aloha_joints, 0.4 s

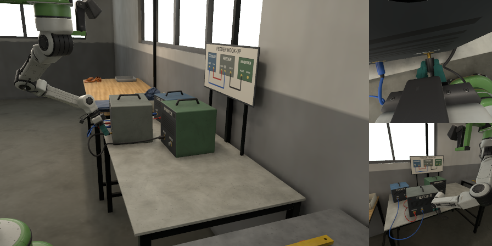R joints -128 62 121 90 -76 -40 37, 548 346 62, 46 -3 -89, -7 -100 0, 20. Torso joints 602. Base. Camera 390 -1392 655, 34 89 -29, 94 -35 3
[-2.227, 1.075, 2.108, 1.570, -1.323, -0.696, 0.654, 0.21, 0.602, 0.000, 0.000, 0.000]

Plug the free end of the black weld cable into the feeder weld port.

[-2.195, 1.067, 2.094, 1.557, -1.318, -0.702, 0.642, 0.00, 0.602, 0.000, 0.000, 0.000]
